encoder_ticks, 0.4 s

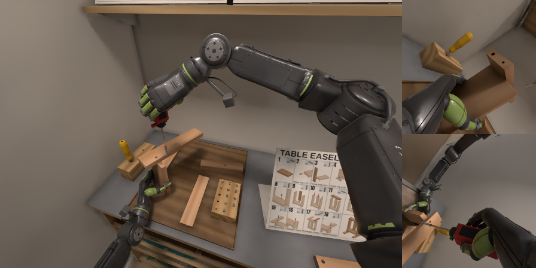R joints 103 32 -82 88 120 -56 -85, 534 6 398, 61 33 -72, -54 84 -7, 36, tips 15 22 124, 21 73 126, 4 72 125, -13 70 121, -28 69 109. L joints 12 16 -35 80 47 15 66, 559 40 82, 49 -87 9, -87 -49 0, 82, tips 15 0 124, 21 -104 124, 3 -89 126, -13 -94 122, -28 -102 104. Torso joints 454. Base. Head -13 38. Camera 108 -19 636, 77 -17 -61, -22 -98 0
3225,2407,1110,3045,3411,1408,1085,36,15,22,124,21,73,126,4,72,125,-13,70,121,-28,69,109,2184,2228,1647,2953,2580,2220,2803,82,15,0,124,21,-104,124,3,-89,126,-13,-94,122,-28,-102,104,454,0,0,2048,1903,2477

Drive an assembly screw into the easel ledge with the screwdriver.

3249,2333,1079,2997,3382,1450,1144,21,15,62,108,20,50,119,5,60,122,-12,65,120,-27,67,109,2183,2228,1647,2953,2582,2221,2806,67,16,-56,115,22,-83,129,4,-78,125,-12,-85,123,-30,-96,107,454,0,0,2048,1903,2477
